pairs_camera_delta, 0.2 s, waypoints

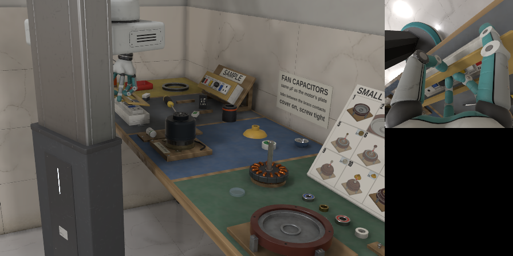R -299 -136 1803, -18 96 23, 89 5 46, 19, tips 0 -18 132, 89 -29 145, 10 15 132, -10 14 132, -97 -32 142. Base. Camera 544, 2 -95 -32

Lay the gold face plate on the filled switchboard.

position x=+1 y=+2 z=+2 rotation rx=-2.3 ry=-1.1 rz=+2.9 grip=-14 thumb thumb_x=+0 thumb_y=+5 thumb_z=-3 index index_x=+0 index_y=+0 index_z=+0 middle middle_x=-1 middle_y=-7 middle_z=-4 ring ring_x=+3 ring_y=-6 ring_z=-4 little little_x=-3 little_y=-1 little_z=-1 | base forward=+0 left=-1 turn_left=+0.0
